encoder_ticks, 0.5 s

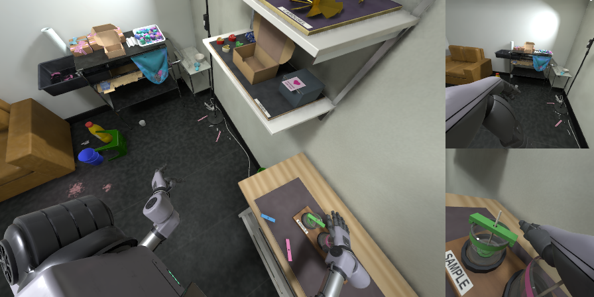R joints 7 17 74 37 -40 -14, 532 -368 44, 13 18 -98, 99 3 13, 30, tips 56 104 74, 30 143 97, 5 154 102, -20 145 97, -44 122 86. L joints -49 -7 131 -53 -56 123, 232 360 215, 62 7 -78, 11 -99 -1, 96, tips 15 12 123, 26 -105 124, 5 -106 125, -16 -106 122, -40 -102 103. Torso joints 748. Base. Camera 210 40 904, 36 29 -89, 64 -77 0
2125,2245,2895,2471,1598,1891,30,56,104,74,30,143,97,5,154,102,-20,145,97,-44,122,86,1496,1966,3540,1443,1412,3448,96,15,12,123,26,-105,124,5,-106,125,-16,-106,122,-40,-102,103,748,0,0,2048

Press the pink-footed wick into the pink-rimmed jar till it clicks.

2109,2259,2951,2455,1577,1914,29,56,103,75,31,143,97,5,154,102,-20,144,97,-44,121,86,1496,1964,3543,1444,1411,3444,96,15,12,123,26,-105,124,5,-106,125,-16,-106,122,-40,-102,103,747,0,0,2048
